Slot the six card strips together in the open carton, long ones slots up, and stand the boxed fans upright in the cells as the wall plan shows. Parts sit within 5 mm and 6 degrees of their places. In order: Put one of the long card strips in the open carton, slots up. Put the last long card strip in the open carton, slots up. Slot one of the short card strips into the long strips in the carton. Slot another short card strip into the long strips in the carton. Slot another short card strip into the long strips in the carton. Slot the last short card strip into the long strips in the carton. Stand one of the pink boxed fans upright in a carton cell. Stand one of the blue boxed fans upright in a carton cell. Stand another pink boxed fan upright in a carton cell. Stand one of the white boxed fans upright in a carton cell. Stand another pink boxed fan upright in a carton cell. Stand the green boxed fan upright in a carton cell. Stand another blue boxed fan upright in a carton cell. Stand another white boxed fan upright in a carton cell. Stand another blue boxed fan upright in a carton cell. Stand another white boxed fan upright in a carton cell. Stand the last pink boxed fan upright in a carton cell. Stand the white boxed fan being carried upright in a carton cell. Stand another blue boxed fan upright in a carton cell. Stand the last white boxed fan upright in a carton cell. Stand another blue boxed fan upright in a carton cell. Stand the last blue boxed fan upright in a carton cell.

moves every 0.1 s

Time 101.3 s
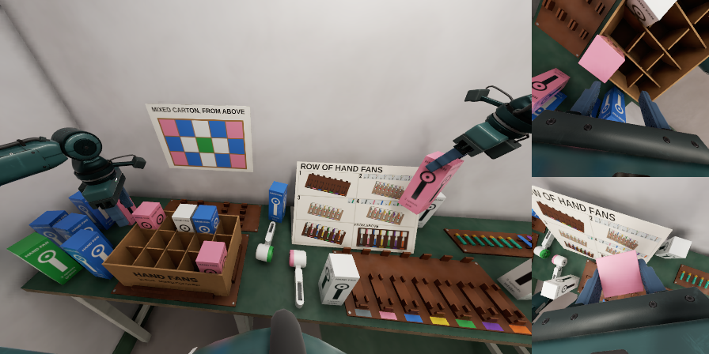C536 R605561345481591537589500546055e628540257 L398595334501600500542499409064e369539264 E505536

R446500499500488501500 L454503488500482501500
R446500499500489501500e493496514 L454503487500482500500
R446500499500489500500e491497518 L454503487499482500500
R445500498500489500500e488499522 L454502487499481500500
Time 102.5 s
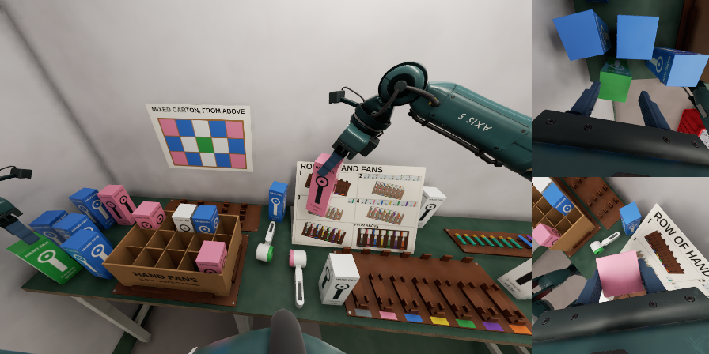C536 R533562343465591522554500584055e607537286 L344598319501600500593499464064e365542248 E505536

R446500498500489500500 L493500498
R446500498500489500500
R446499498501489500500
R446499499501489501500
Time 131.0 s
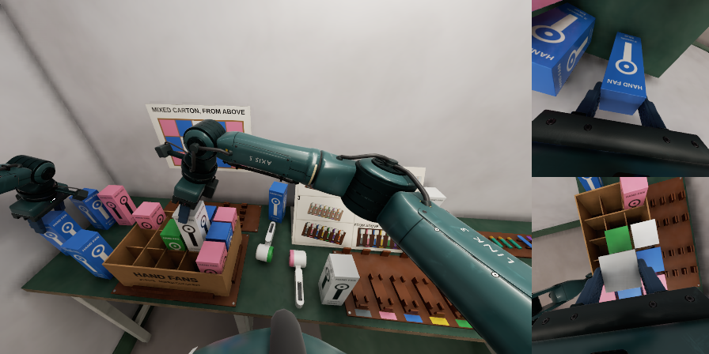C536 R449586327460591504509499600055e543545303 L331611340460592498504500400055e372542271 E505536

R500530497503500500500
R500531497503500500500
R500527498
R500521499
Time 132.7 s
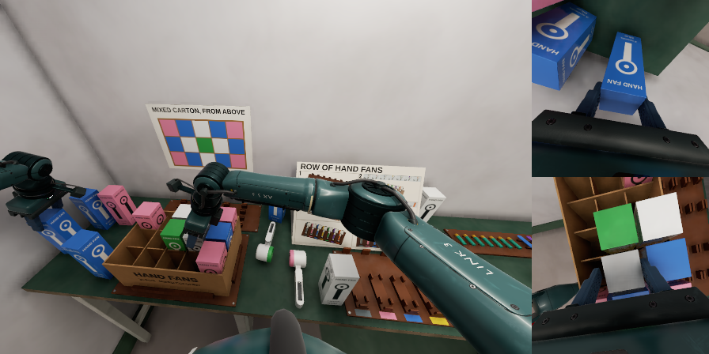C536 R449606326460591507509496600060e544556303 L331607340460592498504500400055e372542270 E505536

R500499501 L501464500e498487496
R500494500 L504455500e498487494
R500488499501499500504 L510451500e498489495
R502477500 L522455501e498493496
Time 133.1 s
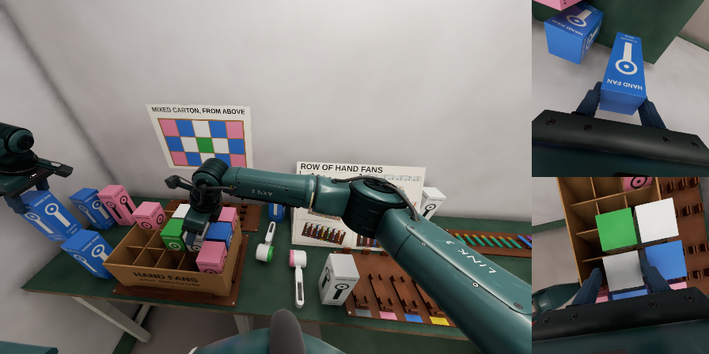C536 R449602326460591507508496600064e544555303 L335587340460592499504500400055e371537268 E505536

R505469501 L535463503500501500500e499494496
R511475503501497499500 L544473503499502500500e501492499
R520486505502494496500 L549479503499503500500
R533492508504490494500 L552482504500503500500
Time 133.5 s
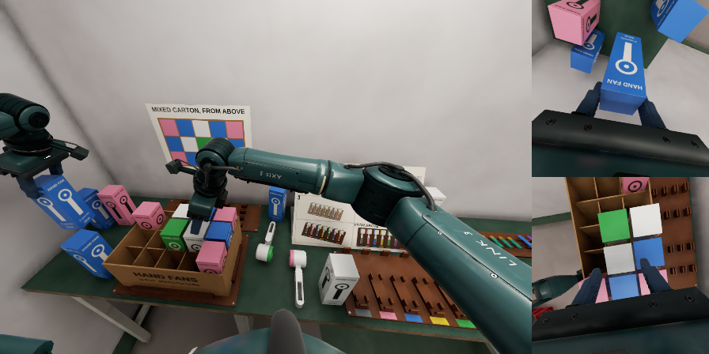C536 R456592328463592507501493600064e548549304 L354575341459591500500500400055e371533267 E505536

R544495511505486493500 L553482504
R550498511505485493500 L553483504500502499500
R550498512506485492500 L552483504
R550497512506485492500 L552483503500502500500
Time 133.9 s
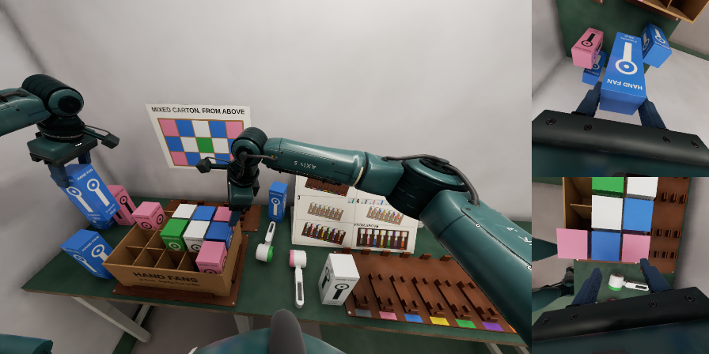C536 R478591333472595508477485596064e563546304 L377568343460591501498500400055e373531272 E505536

R550497512505485492500 L552483503500503500500
R551498513505485492500 L552483503e515486521
R550497513506485492500 L551483504499502499500e518480521
R550497512506485492500 L551483504500503500500e521472519
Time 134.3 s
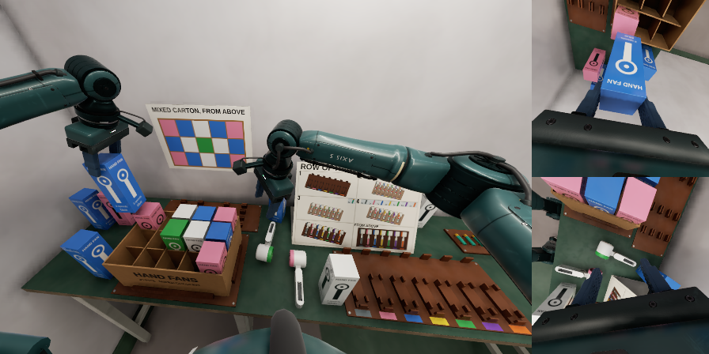C536 R500590338480597511454481587064e577543302 L399560344460591502494499400055e380524280 E505536

R550497512506484492500 L551485503500503500500e523469516
R550497513506484492500 L546496502e523475515
R549497513506485492500 L539511503500501500500e518489515
R549497513506485492500 L523526502500501500500e509503512
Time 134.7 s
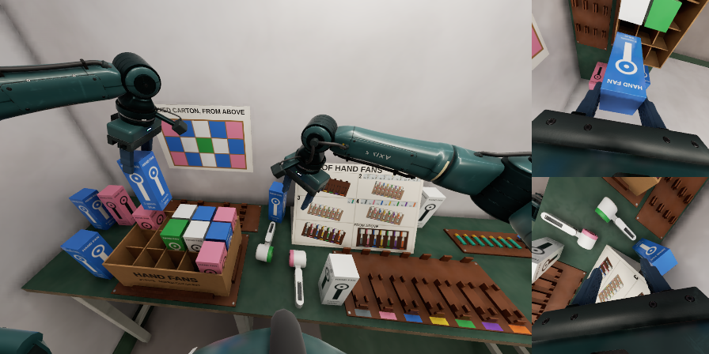C536 R522589344489598517433480571064e591541297 L418562345459591503491500400055e389515288 E505536

R549497513506485492500 L509533501e501510506
R549497513505485491500 L501531500e498511503
R550496513506485491500 L500524500
R550497513506485492500 L500516500
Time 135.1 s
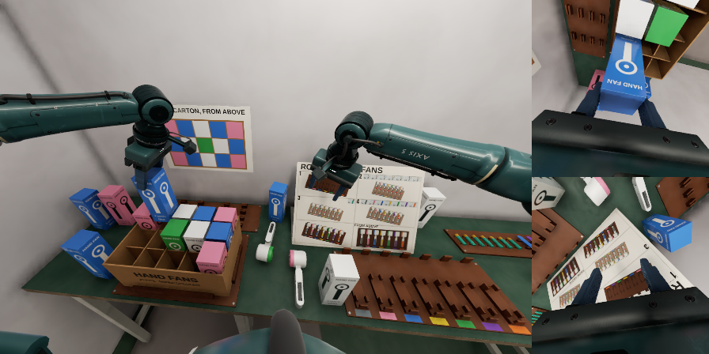C536 R544587350496597524416484552064e603539289 L419574345459591503491499400055e390519290 E505536

R549497513506485492500 L500509500
R549496514506485492500 L500504500
R549496514506485492500 L500501500
R549496513506485492500
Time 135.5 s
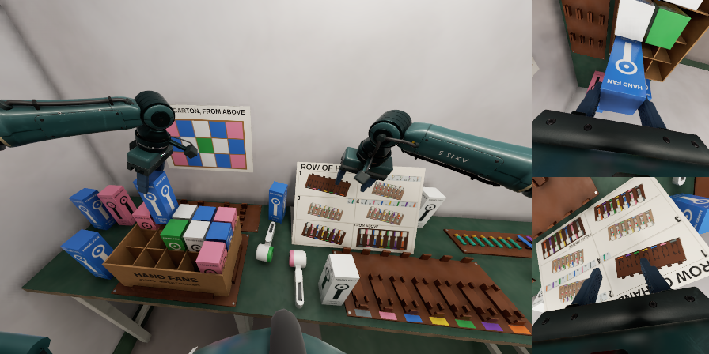C536 R566586356501595533405490530064e612539281 L419576345459591503491499400055e389520290 E505536

R548496512505485492500
R541497512505487493500
R534498510504489494500
R525498506503492496500
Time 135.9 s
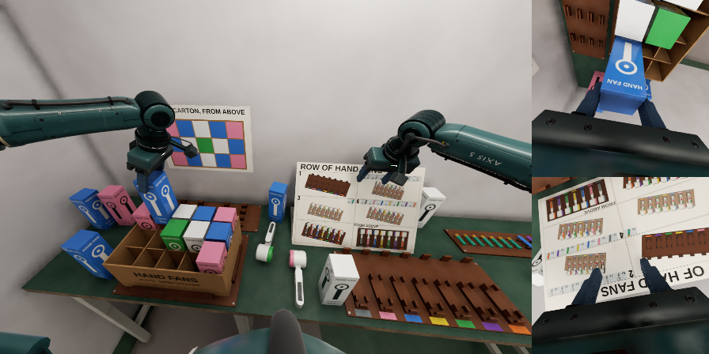C536 R583585360503592539401498511064e618539274 L419576345459591503491499400055e389520290 E505536

R516498504502496498500
R507499502501498499500
hold
hold
R500500500
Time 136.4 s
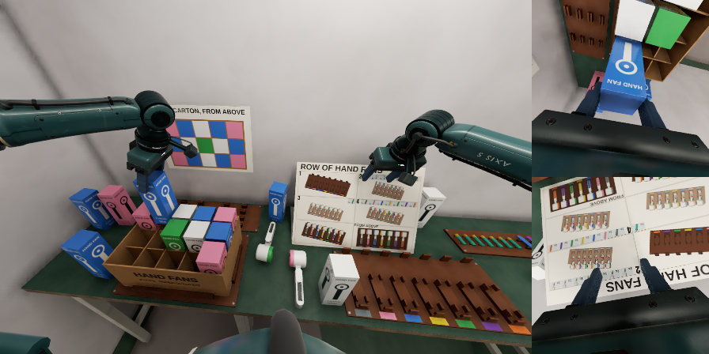C536 R586584361503591540400500508064e619539273 L419576345459591503491499400055e389520290 E505536

hold
L500501500
L500504500
L500508500
L499511501
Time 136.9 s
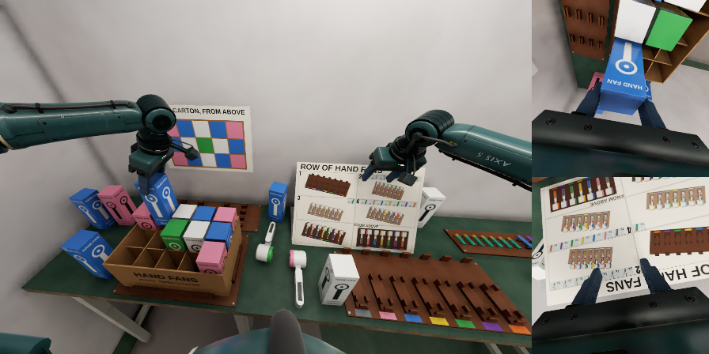C536 R586584361503591540400500508064e619539273 L419578345459591503491500400055e389521290 E505536

L499514501
L500517501
L501520501
L500525500
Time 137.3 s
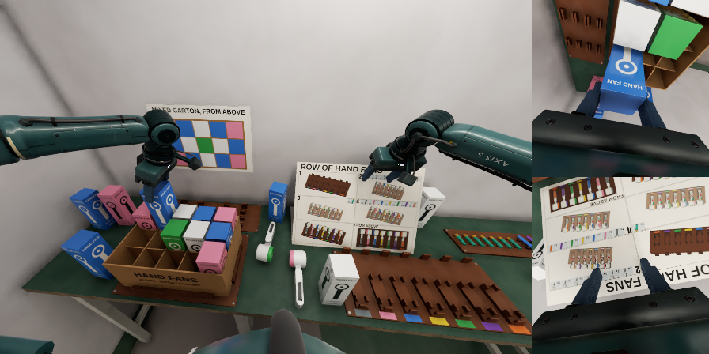C536 R586584361503591540400499508064e619539273 L419586346459591503491500400055e389524292 E505536

L500530500e501507503
L500535501
L501535501
L501531500
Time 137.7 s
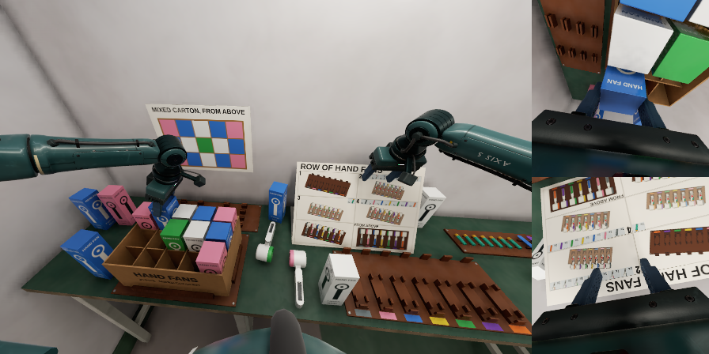C536 R586584361503591540400499508064e619539273 L419601346459591503491499400055e391528294 E505536

L500524500
L500516500
L500509500
L500504500
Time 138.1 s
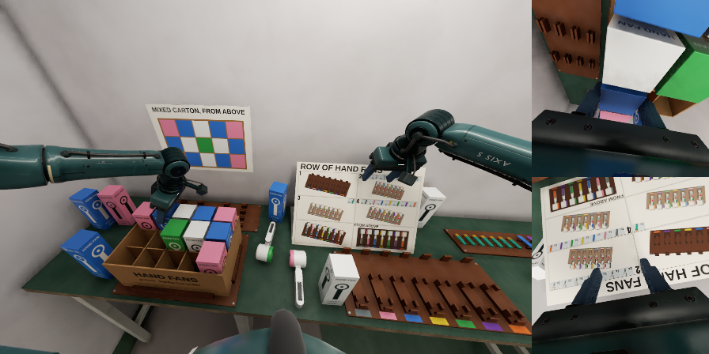C536 R586584361503591540400499508064e619539273 L419608346459591503491500400055e391532295 E505536

L500502500
hold
hold
L500500500500500499510
L500500500500500499509
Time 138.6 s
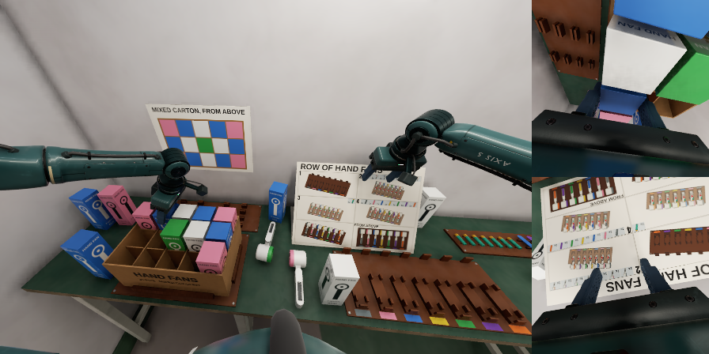C536 R586584361503591540400499508064e619539273 L419608346460591503491500400056e391532295 E505536

hold
hold
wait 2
L500499500
L500495500
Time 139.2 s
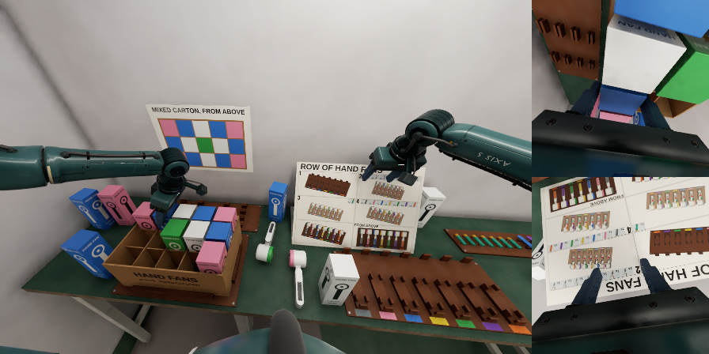C536 R586584361503591540400499508064e619539273 L419608346460592503491500400064e391532295 E505536

L500489500
L500479500
L499471501e498486495
L494471505500500498500
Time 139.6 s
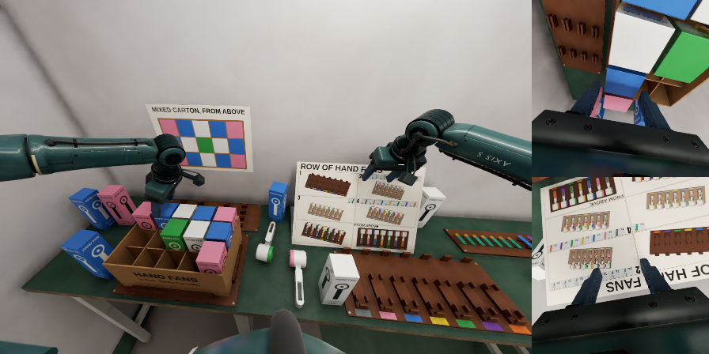C536 R586584361503591540400499508064e619539273 L419598347461592503491500400064e390528293 E505536

L487476511499500495500
L476486519499500490500
L468494526499499485500
L464497530499499484500
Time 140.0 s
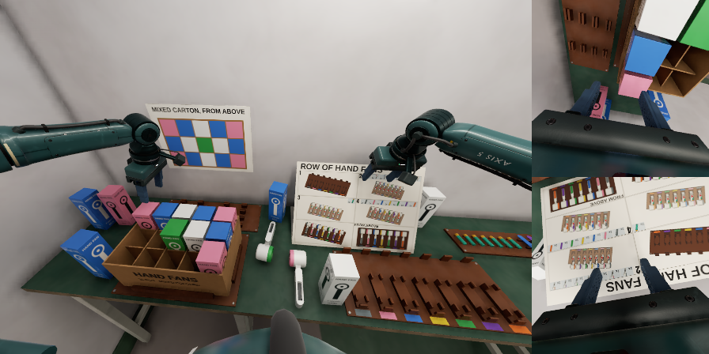C536 R586584361503591541400499508064e619539273 L408592356478597501492499400064e386528290 E505536

L464497530499500484500
L468497527499500486500
L474498522499499489500
L482499516500500492500
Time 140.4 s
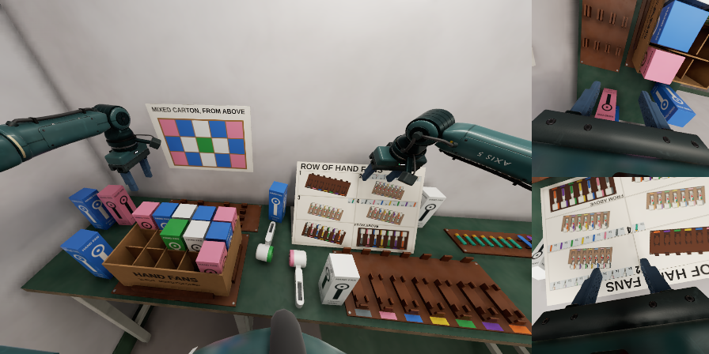C536 R586584361503591541400500508064e619539273 L395591367498600499492499400064e388532292 E505536

L489499510500500495500
L495499504
hold
hold
hold
